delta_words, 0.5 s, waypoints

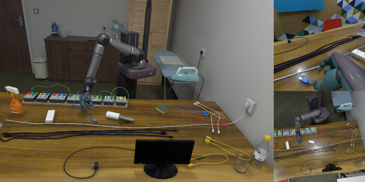R -296 815 1331, 47 75 -46, -63 -9 -78, 15, tips 15 25 124, 15 68 125, 7 43 74, -10 40 66, -21 39 59. Base. Camera 1647, 3 43 90, 100 -7 0

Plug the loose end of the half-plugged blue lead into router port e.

R left 1 down 31 away 1 tipaway 2 tipright 6 open 1t500499501i500501501m500500499r500500500l500500500 B500500500
